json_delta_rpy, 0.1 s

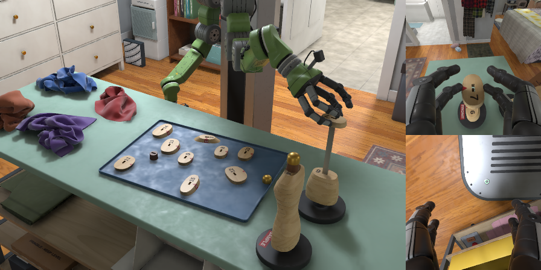R 179 -182 447, 0 0 -100, 0 100 0, 126, tips 18 -74 147, 18 74 147, -18 74 147, -18 -74 147. L 256 890 1083, -26 83 -50, 95 30 0, 45, tips 18 30 146, 18 -31 147, -18 -27 146, -18 26 146. Base. Camera 1031 1576 1627, -43 -74 -52, -86 51 -1

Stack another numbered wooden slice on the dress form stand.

{"left": {"position": {"x": -0.1, "y": 0.0, "z": -4.0}}}
